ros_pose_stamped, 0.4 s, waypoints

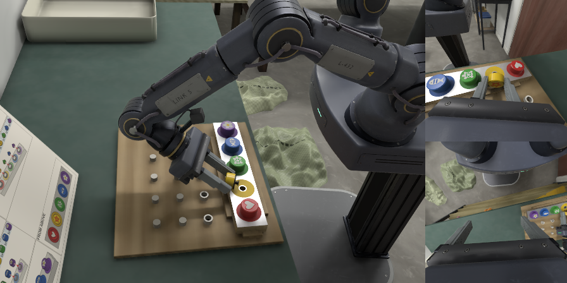R 312 -85 306, 0 0 -100, 0 100 0, 110. L 426 318 53, -82 15 -56, 18 98 0, 35. Base. Camera 491 890 679, -4 -74 -67, -100 -2 7
right_pose: {position: {x: 0.3119, y: -0.0846, z: 0.3056}, orientation: {x: 0.000, y: -1.000, z: 0.000, w: 0.001}}
right_gripper: {position: 0.1100}
left_pose: {position: {x: 0.4261, y: 0.3185, z: 0.0531}, orientation: {x: -0.080, y: -0.879, z: -0.044, w: 0.468}}
left_gripper: {position: 0.0351}
base: {forward: 0.0000, left: 0.0000, turn_left: 0.000}

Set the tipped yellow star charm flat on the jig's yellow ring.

right_pose: {position: {x: 0.3117, y: -0.0847, z: 0.3057}, orientation: {x: 0.000, y: -1.000, z: 0.001, w: 0.001}}
left_pose: {position: {x: 0.4263, y: 0.3180, z: 0.0605}, orientation: {x: -0.080, y: -0.882, z: -0.043, w: 0.463}}
left_gripper: {position: 0.0265}
base: {forward: -0.0002, left: 0.0000, turn_left: 0.000}
